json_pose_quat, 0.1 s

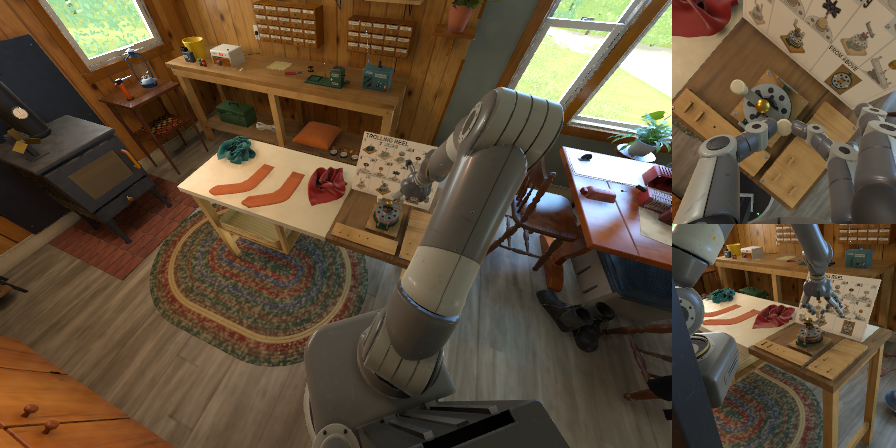R 607 -321 176, 39 0 -92, 0 -100 0, 15, tips 0 -20 175, 30 100 174, 0 18 177, -30 101 174. Base. Camera 13 136 895, 59 -16 -79, -26 -97 0
{"arm": {"position": [0.607, -0.321, 0.176], "rotation": [0.001, 0.980, -0.002, 0.201], "gripper": 0.015, "thumb": [0.000, -0.020, 0.175], "index": [0.030, 0.100, 0.174], "middle": [0.000, 0.018, 0.177], "ring": [-0.030, 0.101, 0.174]}, "base": [0.000, 0.000, 0.000]}

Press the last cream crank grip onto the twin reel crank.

{"arm": {"position": [0.608, -0.322, 0.171], "rotation": [0.004, 0.979, 0.001, 0.204], "gripper": 0.001, "thumb": [0.000, -0.002, 0.167], "index": [0.030, 0.097, 0.175], "middle": [0.000, -0.010, 0.164]}}
